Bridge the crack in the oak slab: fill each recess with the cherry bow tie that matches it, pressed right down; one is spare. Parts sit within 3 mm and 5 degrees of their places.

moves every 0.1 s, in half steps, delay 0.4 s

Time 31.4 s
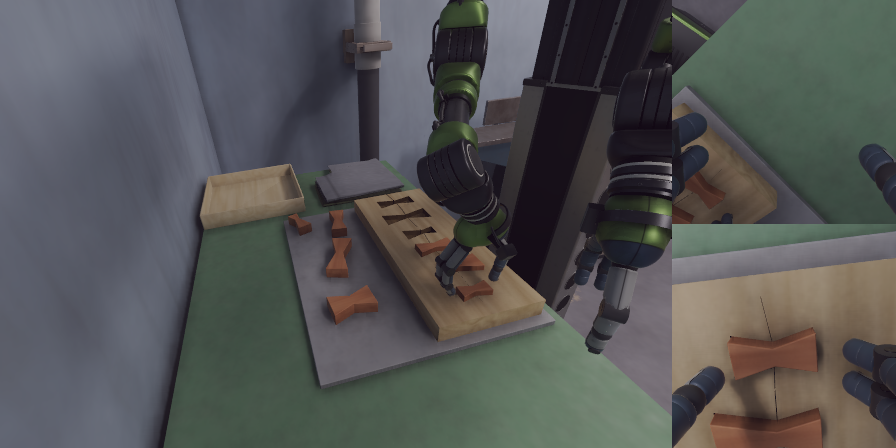C531 R551602371499600500402499479073t500454646i512544646m488544647e561519445 L574579326500600500449500414098t500558645i512443647m488443647e641529405

R351498600502524501500t500502500i500498500m500498500
R351498600502524501500t500507498i500494499m500494499
R353500600502524501500t500505500i500496500m500496500
R359502597502522501500t500508499i500494499m500494499
R374512588500520500500t500500501i500499500m500499500
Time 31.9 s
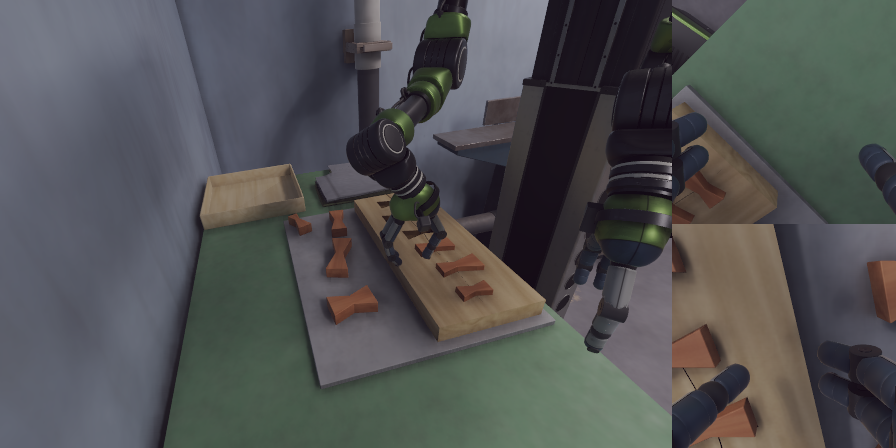C531 R524599388500600499400500493039t500471646i512527647m488528647e554523457 L574579326500600500449500414098t500558645i512443647m488443647e641529405

R398522571500516500500t500503500i500497500m500497500
R432532550t500499501i500500501m500500501
R462532528
R484522515t500499500
R495510506501502503500
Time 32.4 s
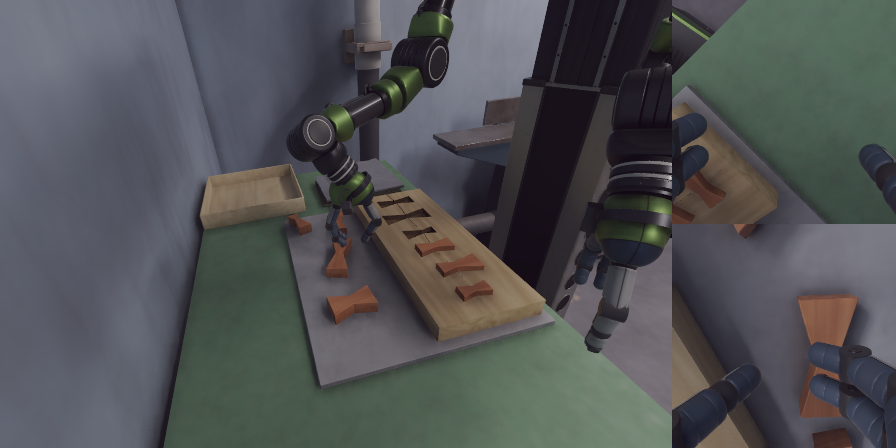C531 R498601405501600500400501507031t500476645i512524646m488524646e543521461 L574579327500600500449500414098t500558645i512443647m488443647e641529405

hold
hold
R502500501
hold
R502504501m500500499
